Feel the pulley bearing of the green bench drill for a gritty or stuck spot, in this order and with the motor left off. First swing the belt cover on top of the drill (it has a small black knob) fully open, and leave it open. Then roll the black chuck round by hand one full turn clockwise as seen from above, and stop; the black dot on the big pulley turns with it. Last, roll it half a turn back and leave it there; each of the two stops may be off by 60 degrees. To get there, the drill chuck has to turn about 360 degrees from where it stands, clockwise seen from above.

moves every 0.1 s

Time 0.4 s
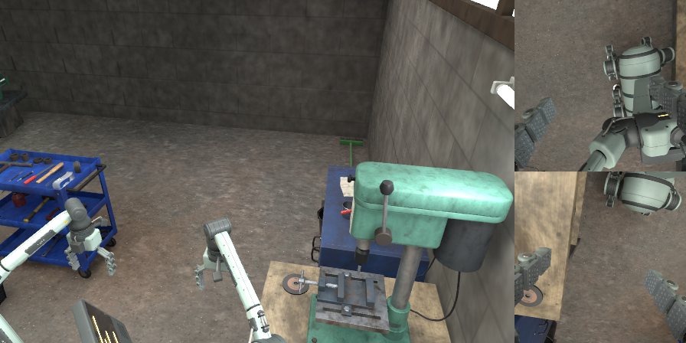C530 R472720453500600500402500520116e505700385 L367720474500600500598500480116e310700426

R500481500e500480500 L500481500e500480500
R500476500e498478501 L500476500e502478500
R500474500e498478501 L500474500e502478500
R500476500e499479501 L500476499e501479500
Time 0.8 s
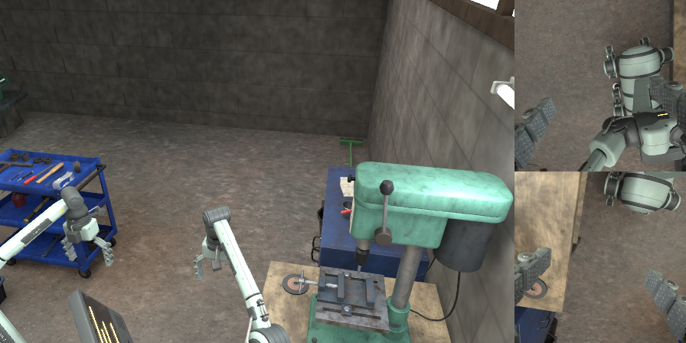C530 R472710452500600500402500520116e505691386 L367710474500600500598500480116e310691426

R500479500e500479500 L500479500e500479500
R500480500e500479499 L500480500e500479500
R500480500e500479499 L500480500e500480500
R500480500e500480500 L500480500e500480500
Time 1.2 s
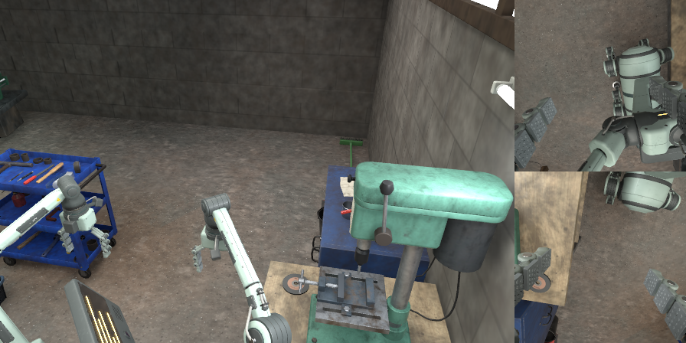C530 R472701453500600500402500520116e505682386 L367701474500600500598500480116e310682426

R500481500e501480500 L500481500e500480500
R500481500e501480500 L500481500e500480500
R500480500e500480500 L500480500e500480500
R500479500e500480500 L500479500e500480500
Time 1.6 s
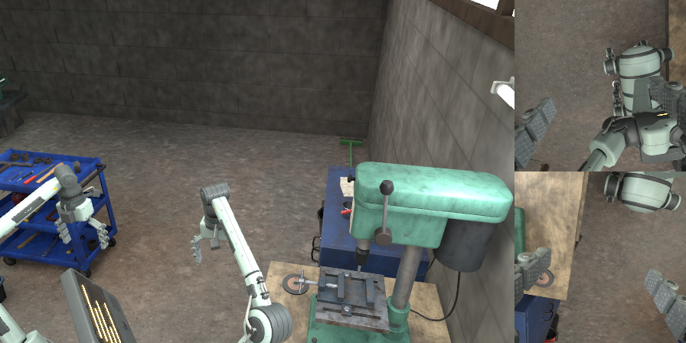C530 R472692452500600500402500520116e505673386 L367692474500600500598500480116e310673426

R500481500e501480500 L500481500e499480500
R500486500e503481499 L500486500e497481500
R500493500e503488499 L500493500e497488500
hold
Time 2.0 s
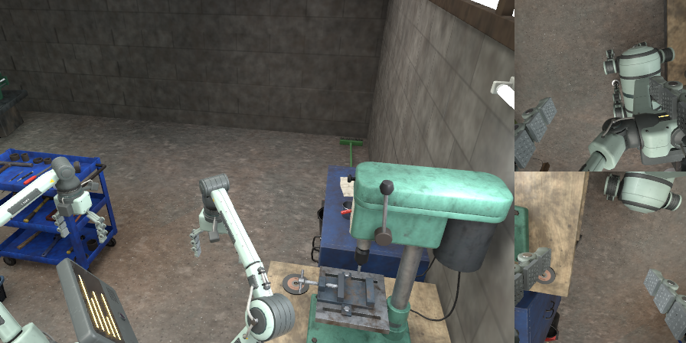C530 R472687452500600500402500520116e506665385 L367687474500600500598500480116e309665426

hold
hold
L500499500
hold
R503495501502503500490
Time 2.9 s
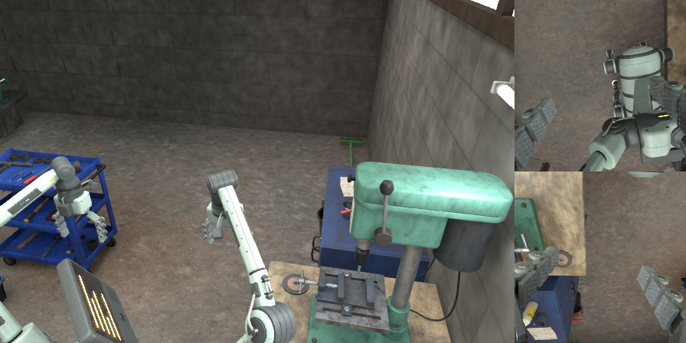C530 R481676456502598521409493541096e506666380 L367687474500600500598500480116e309666426

R532461509522523501500
R534461508522523501487
R536461506521523501500
R539462504521523501485
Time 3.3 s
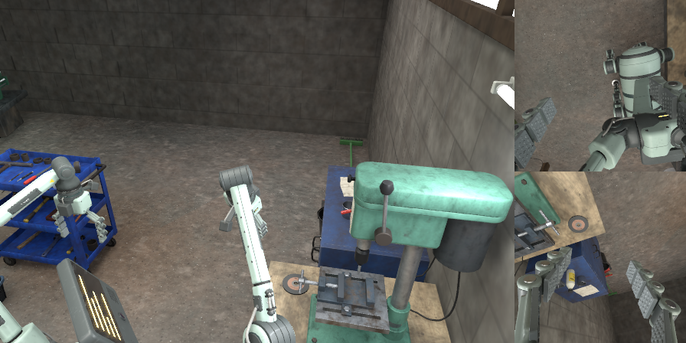C530 R496659459512586549428474565074e505666372 L367687474500600500598500480116e309666426

R541462503521523501500
R543462502521523502485
R544463500522523502500e504505492
R544465499521523502485e506506494
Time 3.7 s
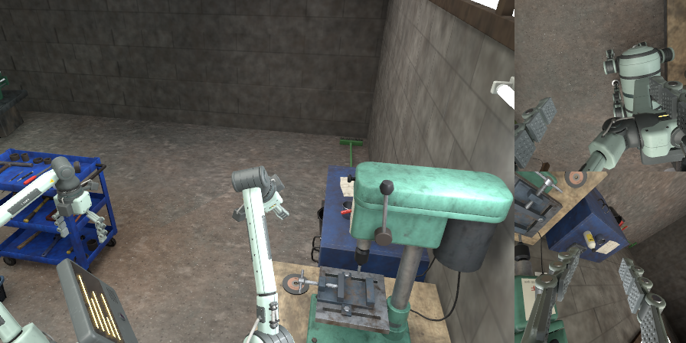C530 R515642459530568567454449573054e505667367 L367687474500600500598500480116e309666426

R545468498521524503500e506505496
R543471497521524502500e507505497
R542475497521524502500e508506498
R540480497520524502500e508506499
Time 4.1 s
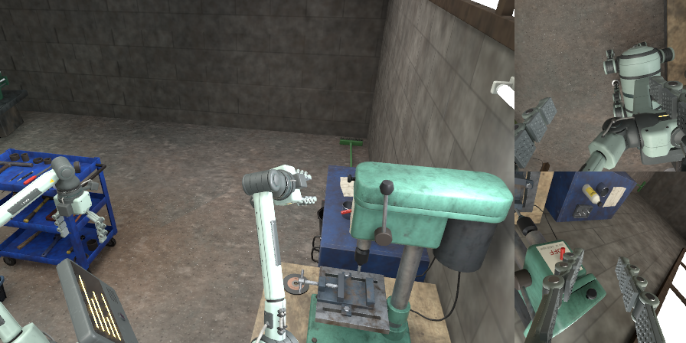C530 R534630457552549570483426565046e508670366 L367687474500600500598500480116e309666426

R536485498520524501500e506505498
R530490500519524501500e507505501
R525494501519524500500e505503503
R519497502515520500500e503501504
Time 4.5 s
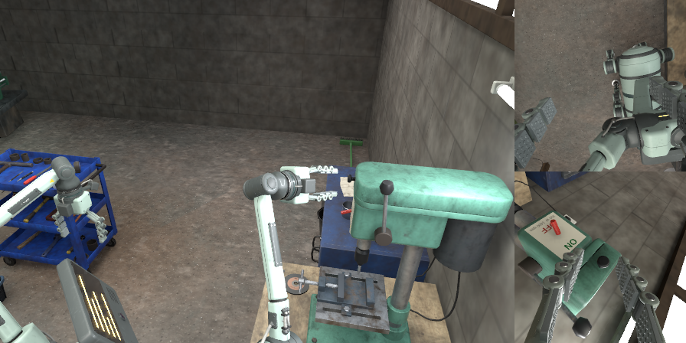C530 R547627457575531558504410544046e510671366 L367687474500600500598500480116e309666426

R511499501510514500500e505502507
R505500501506508500500e506503507
hold
hold
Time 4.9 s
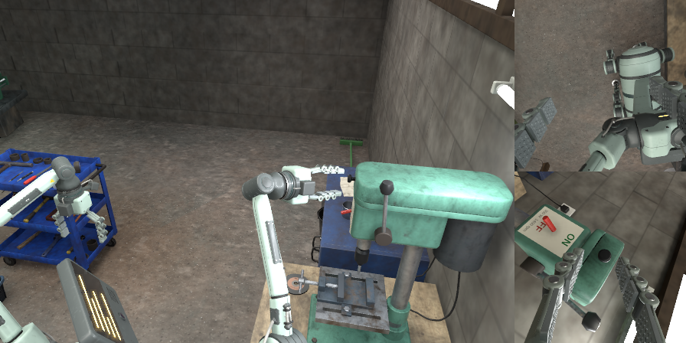C530 R549627457581527552508407536046e512672368 L367687474500600500598500480116e309666426

hold
R509500506
R518500511
R519501512
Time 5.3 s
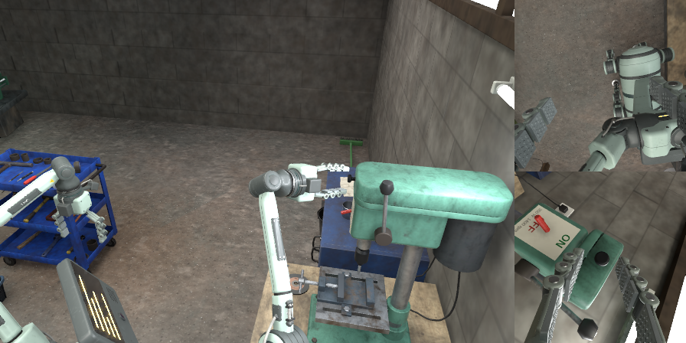C530 R554627460580528552508407537046e512672370 L367687474500600500598500480116e309666426

R515501508
R510500504
R506500502
R503501501
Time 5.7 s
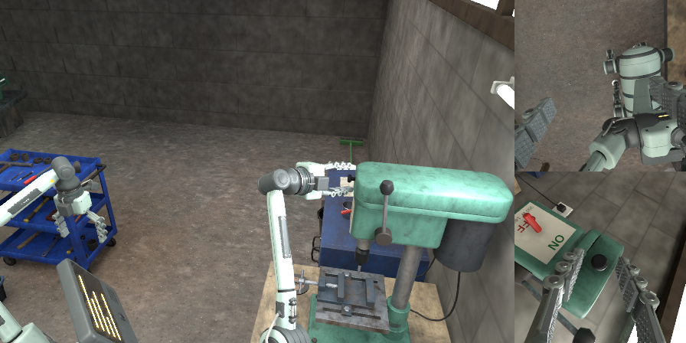C530 R558627462581528553508407536046e513672372 L367687474500600500598500480116e309666426

hold
hold
R500499500500500500470
hold
R500500500
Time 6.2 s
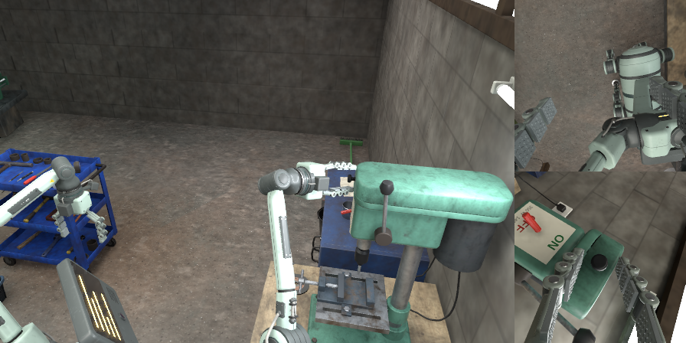C530 R558627462581528553508407536046e513672372 L367687474500600500598500480116e309666426

hold
hold
hold
hold
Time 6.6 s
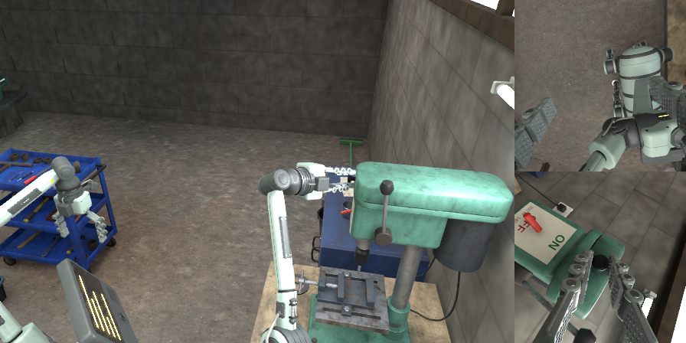C530 R558627462581528552508407536021e513672372 L367687474500600500598500480116e309666426

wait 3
R500494503501500499500
R501489505503500499500
R502483511505500498500
R503480515506499498500
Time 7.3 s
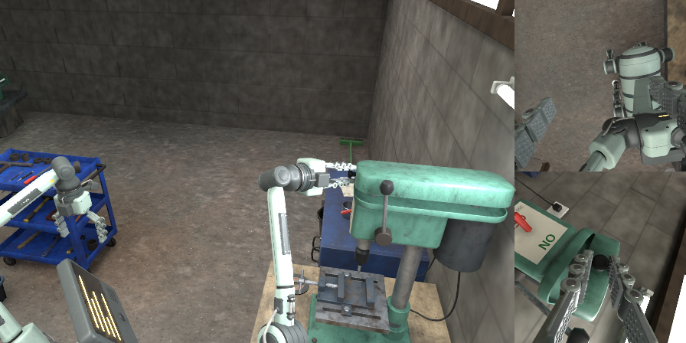C530 R558623464581525553507406533022e512671374 L367687474500600500598500480116e309666426

R503481519506499498500
R504483521507500498504
R504487523507500498500
R504490525507500498500e502501520
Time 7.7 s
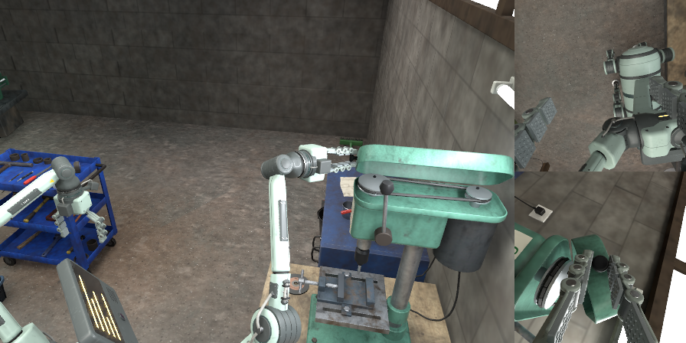C530 R560616473581519555506403525021e509668382 L367687474500600500598500480116e309666426

R505494525507500498500e506505521
R505498526507500498500e505504517
R505502525506499498500e505504512
R504505524506499499500
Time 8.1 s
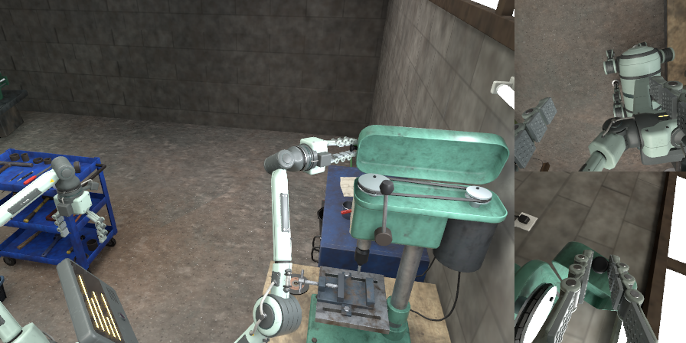C530 R562615484582512557503401516021e510669390 L367687474500600500598500480116e309665426

R504508520506500499500
R503509516504500499500
R502508510503499500500
R501505505502500501521
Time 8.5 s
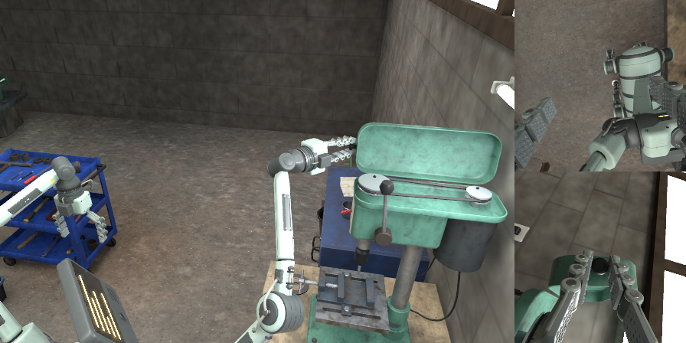C530 R564618491581507558502400510021e512670392 L367687474500600500598500480116e309666426

R500503501
R500502499500500500500
R500501499
hold
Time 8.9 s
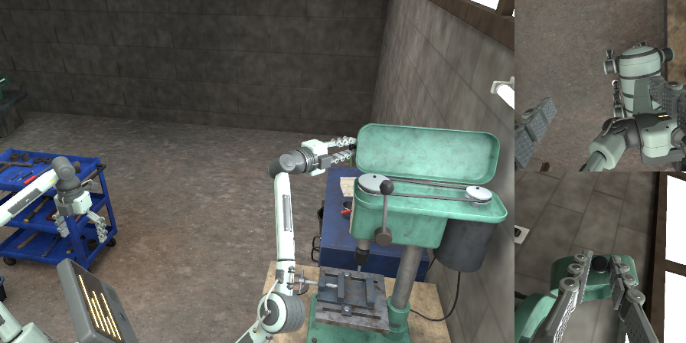C530 R564619492581507558502400509028e512671392 L367687474500600500598500480116e309666426

hold
hold
hold
hold
hold
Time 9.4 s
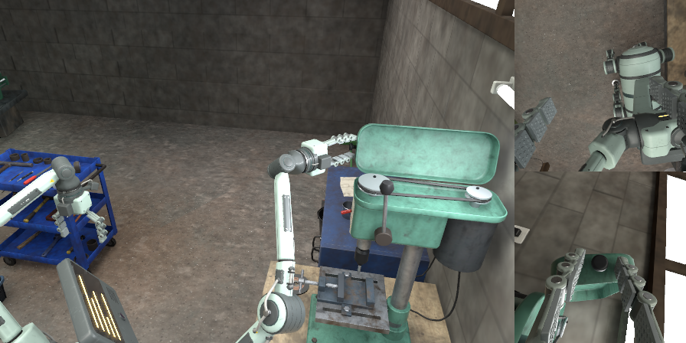C530 R564619491581507558502400509042e512671392 L367687474500600500598500480116e309666426

R492502496
R483505490498498502500
R474514479493495505500
R469525470489491508500e511508472
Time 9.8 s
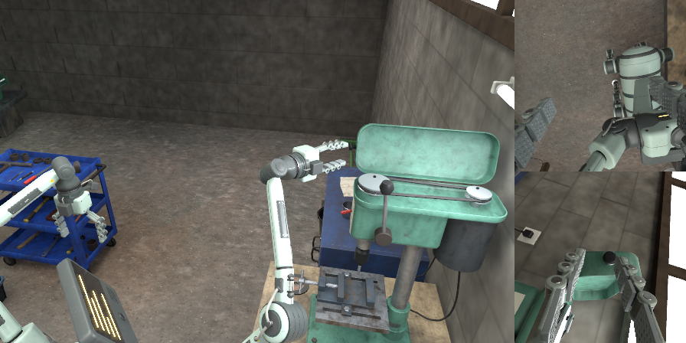C530 R555623485578514561506401516042e513671386 L367687474500600500598500480116e309666426

R472535464485488511500e515514471
R476542461481486513507e515516474
R479545460479484514500e515517478
R481545460478483514514e515518482
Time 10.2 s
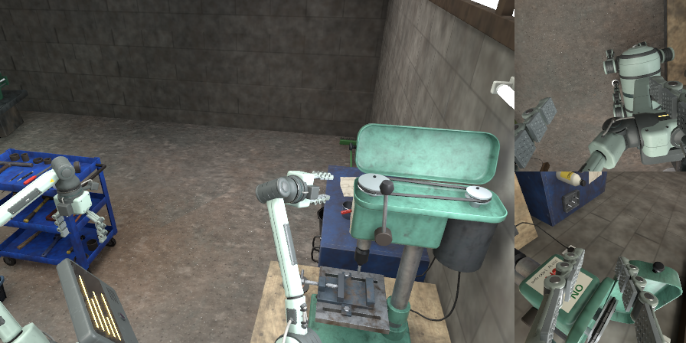C530 R544641468558544568516411544049e520678374 L367687474500600500598500480116e309666426

R485547460478482514500
R488548459477480514509
R490549459477479514500e508515484
R492549459477479514508e502511479
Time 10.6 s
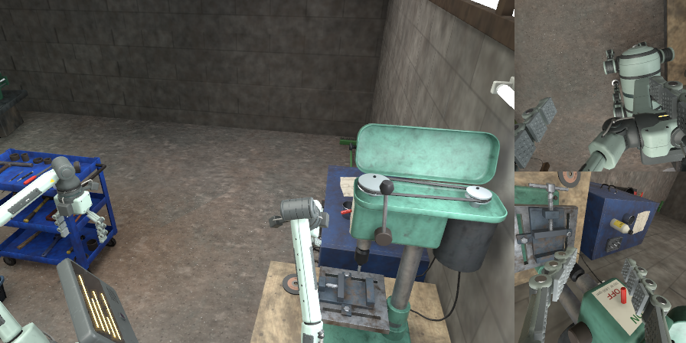C530 R539662450527574562513434574065e526687367 L367687474500600500598500480116e309666426

R495548459478479514500e500510478
R498547460479478514500e500510480
R502545463482480514500e498507480
R504542467485482514500e490499476
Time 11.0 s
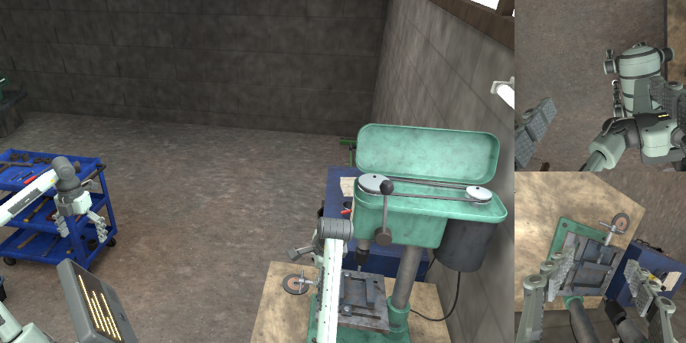C530 R539682434493591542498458591070e527692357 L367687474500600500598500480116e309666426

R508540468488483515500e484493475
R513539469491486516500e482489480
R519536474496491518500e488493488
R524530482501499519500e499503494
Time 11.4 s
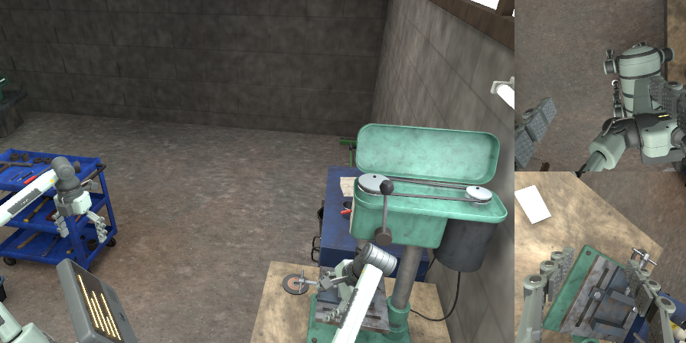C530 R545699421463588531491464593070e521690348 L367687474500600500598500480116e309666426

R527521492506507520500e509513498
R527513501509514521500e514521499
R526507508510518522500e514524498
R525501513510520521500
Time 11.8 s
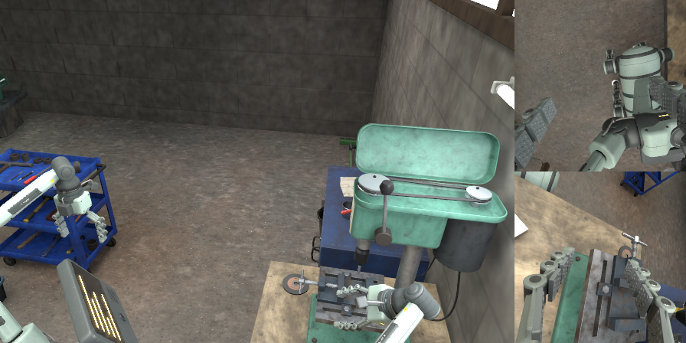C530 R557703422446566553525453585070e526698347 L367687474500600500598500480116e309666426

R523497516510521521500
R521494518510522521500
R520492520509522522500
R519491522509521522500
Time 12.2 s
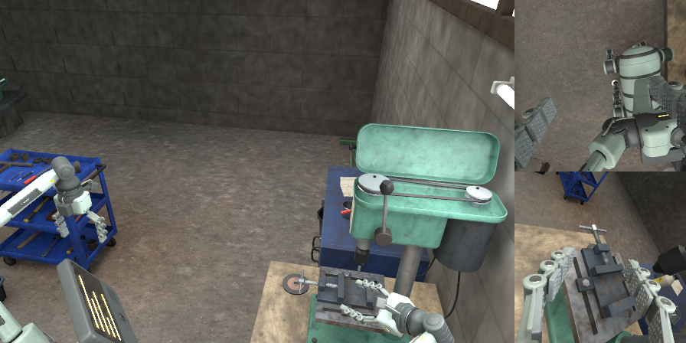C530 R566701431450538578565458563070e528707343 L367687474500600500598500480116e309666426

R518489524509521523500
R517488526508520524500
R516487530508519524500
R516487535508519524500
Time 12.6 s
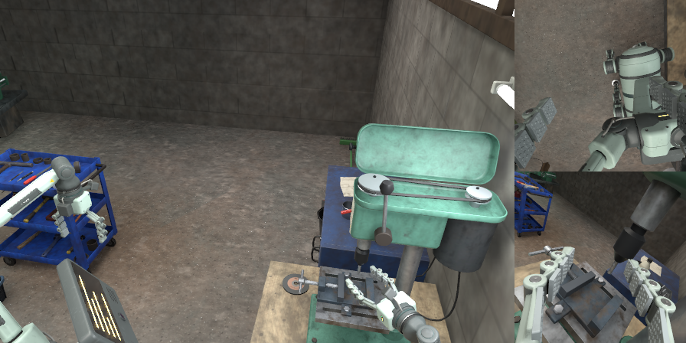C530 R574695443467512593592481535070e528712339 L367687474500600500598500480116e309666426

R512488537506516521500
R507490536505512516500
R502493531503507510500
R499496521502503504500
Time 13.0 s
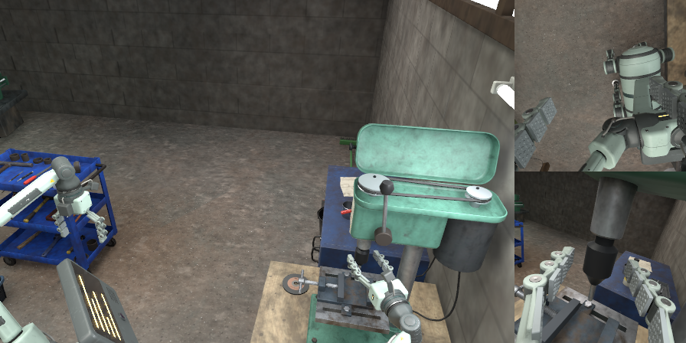C530 R577692458479500598598500521070e529713341 L367687474500600500598500480116e309666426

R498499511
R499500504500501500500
hold
hold
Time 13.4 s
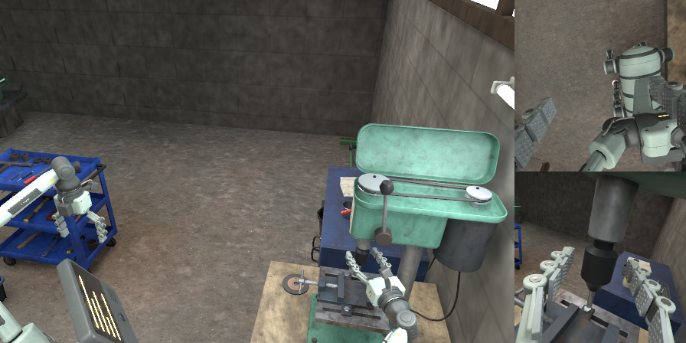C530 R576692459481500598598501519070e530713342 L367687474500600500598500480116e309666426

R499499500500500499482
R499498500500500500460
R499498500500500500460
R500500500500500500460
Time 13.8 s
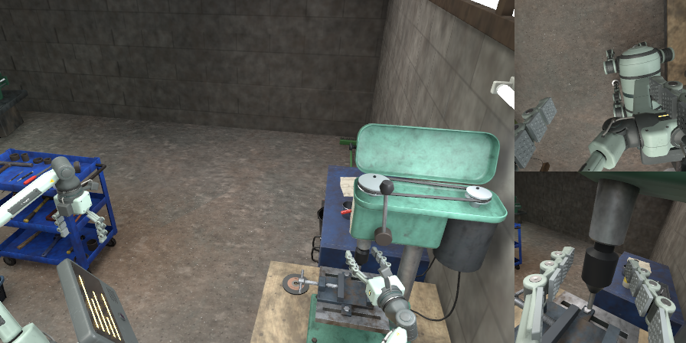C530 R576691459481500598598500519069e530713341 L367687474500600500598500480116e309666426

hold
R500500500500500500461
hold
hold
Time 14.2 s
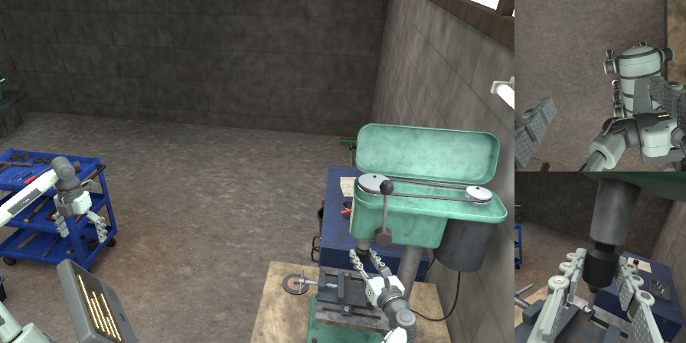C530 R576691459480500598598500520039e530713341 L367687474500600500598500480116e309666426

hold
R501500500500501500500
R501500500500508500500
R501500500500516500500
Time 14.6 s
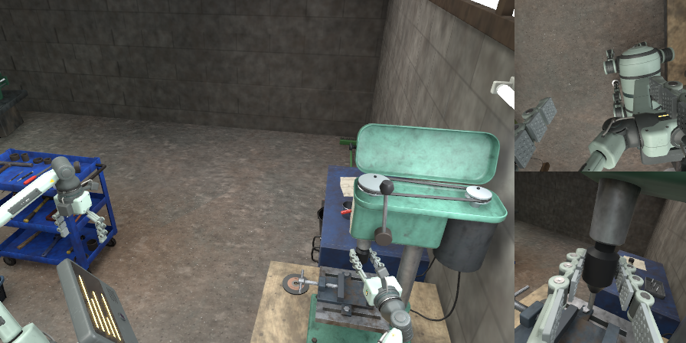C530 R576691460489500599599500511039e528712339 L367687474500600500598500480116e309666426

R500500500500523500500
R500500500500527500500
R500500500500529500500
R500500500500529500500
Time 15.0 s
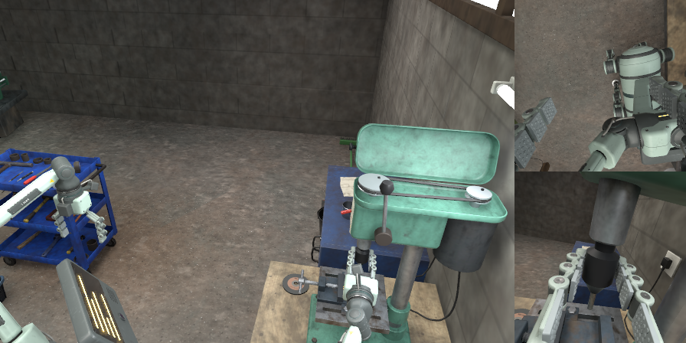C530 R576691460532500595595500468038e515702329 L367687474500600500598500480116e309666426

R500500500500528500500
R500499500500528500500e470449517
R500499500500528500500e476453526
R500499501500528500500e488464531
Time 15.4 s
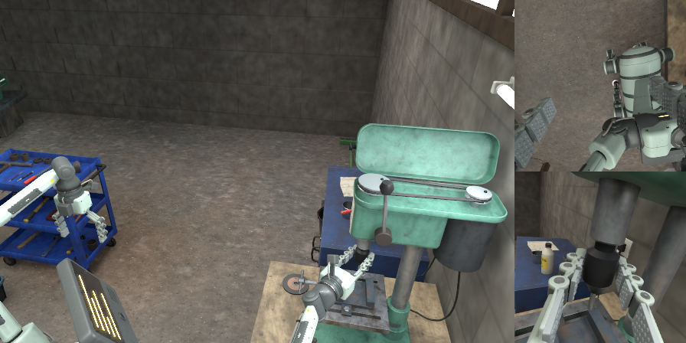C530 R575691460570499571571500430038e502681336 L367687474500600500598500480116e309665426

R500499501499528500500e503477535
R500499501500528500500e516487539
R500499502500528500500e525495544
R500499502500528500500e529500551
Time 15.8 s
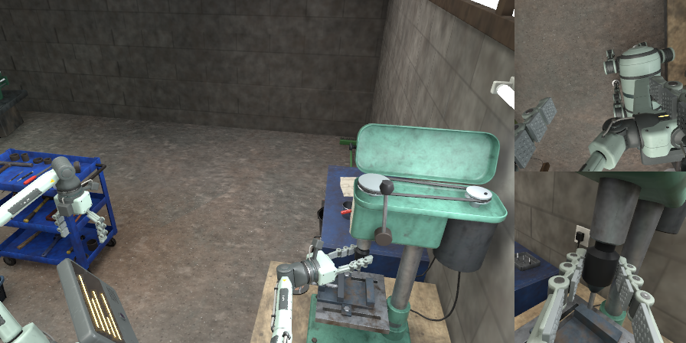C530 R575691460595500532532500405038e506672355 L367687474500600500598500480116e309666426

R500499502500528499500e529504555
R501499502500528499500e525506559
R501499502500528500500e519507560
R501499501500527500500
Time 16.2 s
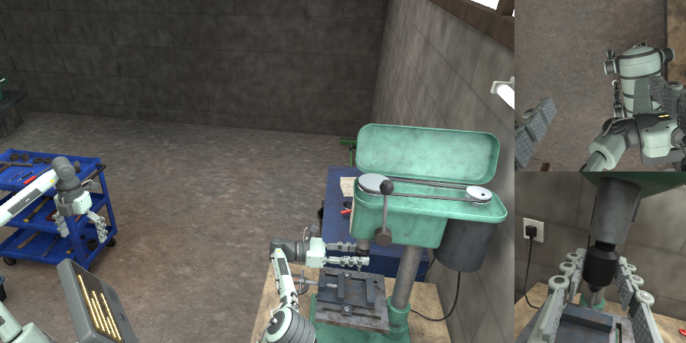C530 R575691460599501487487500401038e516674381 L367687474500600500598500480116e309665426

R501499501500522499500
R501499501500515499521
R501499501500507499500
hold
